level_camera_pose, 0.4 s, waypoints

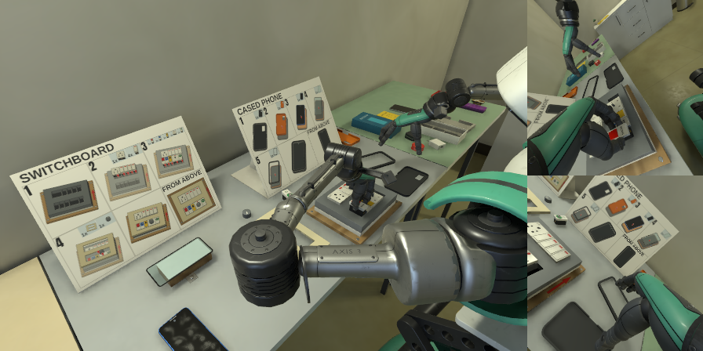R 431 509 871, 0 100 0, -83 0 56, 96, tips 15 -12 123, 21 106 124, 4 106 125, -13 107 122, -28 104 102. L 250 550 644, 2 100 0, -66 2 -75, 17, tips 14 -29 124, 24 -60 126, 6 -62 125, -10 -42 56, -22 -41 51. Camera 633, -1 58 82, 100 2 0
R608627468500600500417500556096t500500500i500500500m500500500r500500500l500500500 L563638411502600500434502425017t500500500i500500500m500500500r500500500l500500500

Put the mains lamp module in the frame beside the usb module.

L562640411502600500434502425002t503478493i498512495m500509496
